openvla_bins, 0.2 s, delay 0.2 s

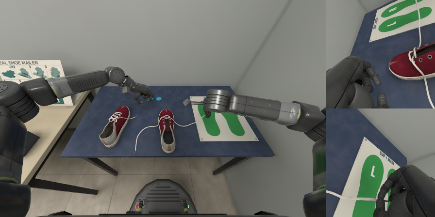R 232 31 575, 22 68 70, 23 -73 64, 0, tips 17 39 107, 19 51 108, 7 43 68, -10 41 61, -21 41 55. L -101 -34 625, 4 71 70, -88 36 -31, 6, tips 17 -32 106, 18 -62 108, 6 -43 74, -10 -40 66, -22 -39 59. Base. Head 0 46. Camera 602, 0 -66 -76

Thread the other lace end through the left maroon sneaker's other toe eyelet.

128 141 128 128 146 149 0 128 128 128 128 128 128 128 128 128 128 128 128 128 128 128 128 128 128 128 128 128 16 128 128 128 128 128 128 128 128 128 128 128 128 128 128 128 128 128 128 128 128
